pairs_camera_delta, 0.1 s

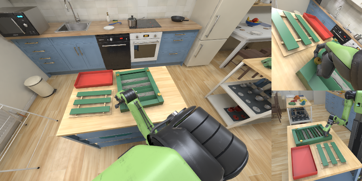R -105 88 691, 0 62 79, -55 -66 51, 5, tips 5 32 107, 30 61 108, 6 44 71, -10 41 63. Base. Head -35 52. Camera 650, 0 -62 -79

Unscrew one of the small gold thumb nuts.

position x=-1 y=+0 z=+1 rotation rx=+0.0 ry=+0.1 rz=+0.0 grip=+5 thumb thumb_x=+0 thumb_y=-3 thumb_z=+0 index index_x=+1 index_y=+5 index_z=+0 middle middle_x=+0 middle_y=+0 middle_z=-1 ring ring_x=+0 ring_y=+0 ring_z=+0 | base forward=+0 left=+0 turn_left=+0.0 | head pan=+0.1 tilt=+0.0
